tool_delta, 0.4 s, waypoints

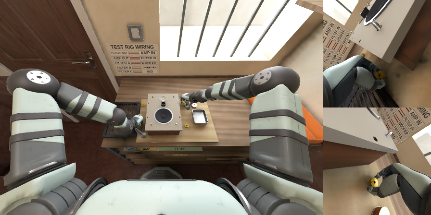R 156 612 455, 0 100 0, -51 0 86, 13, tips 13 22 105, 13 57 105, 6 38 53, -9 37 47. L -129 612 287, -2 100 -1, -25 -1 -97, 13, tips 12 -21 104, 13 -56 105, 5 -37 53, -9 -37 47. Base. Head 0 55. Camera 636, 0 82 57, 100 0 0

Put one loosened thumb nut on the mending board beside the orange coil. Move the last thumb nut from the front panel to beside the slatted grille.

R500501462500500500513t500490500i500511500m500500505r501499504 L500500471500500500513t501510500i500489500m500501505r500502504 B500500500
